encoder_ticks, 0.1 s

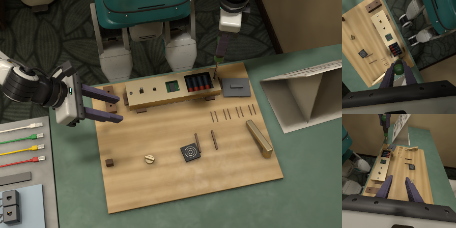R joints 90 62 -87 99 -52 67 -60, 465 -157 980, 0 71 -71, 100 0 0, 46. L joints 120 44 -98 120 -64 90 -34, 349 152 1019, -1 -2 -100, -95 32 0, 29. Torso joints 321. Base. Camera 957 -140 1904, -43 12 -89, 21 98 3
3072,2750,1059,3172,1460,2813,1368,46,3419,2545,935,3413,1324,3074,1661,29,321,0,0,2048

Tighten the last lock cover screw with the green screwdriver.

3073,2749,1059,3171,1460,2813,1369,46,3384,2547,967,3412,1310,3097,1363,19,321,0,0,2048
